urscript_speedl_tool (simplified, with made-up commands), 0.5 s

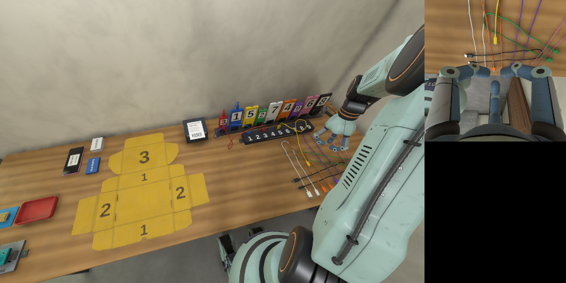R 481 560 379, 4 99 -17, 96 -8 -25, 21, tips 0 -18 133, 16 9 132, -16 9 132. Base. Camera 1509, 0 82 58, 100 0 0

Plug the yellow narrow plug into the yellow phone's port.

speedl(in_tool([0.026, -0.015, 0.173, 0.01, -0.02, 0.09]), a=5)
rq_move(218)
set_thumb([0.000, 0.000, 0.000])
set_index([0.000, 0.000, 0.000])
set_middle([0.000, 0.000, 0.000])
set_base([0.000, 0.000, 0.000])
